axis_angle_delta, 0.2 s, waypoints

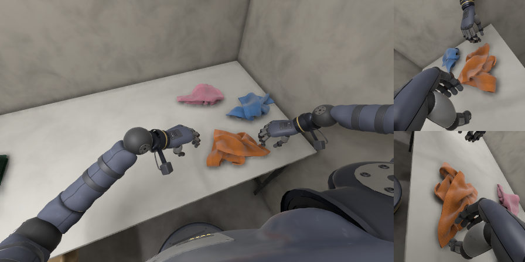R 352 -433 871, 0 0 -100, 55 83 0, 31, tips 15 24 124, 21 70 125, 4 71 125, -12 71 121, -27 73 109. L 413 -101 933, 5 -20 -98, -26 94 -20, 42, tips 15 -18 124, 21 -75 125, 4 -75 125, -13 -76 122, -27 -78 109. Base. Head -20 55. Camera 118 -25 1482, 54 -20 -82, -34 -94 0

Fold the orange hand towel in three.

right position: -0.1 0.1 -2.2; rotation: 0.00 0.00 1.00 3.5; gripper: 3.2; thumb: 0.0 -0.1 0.0; index: 0.0 0.1 0.0; middle: 0.0 0.0 0.0; ring: 0.0 0.0 0.0; little: 0.0 0.0 0.0
left gripper: 4.2; thumb: 0.0 0.0 0.0; index: 0.0 0.0 0.0; middle: 0.0 0.0 0.0; ring: 0.0 0.0 0.0; little: 0.0 0.0 0.0
base: 0.0 0.0 0.0
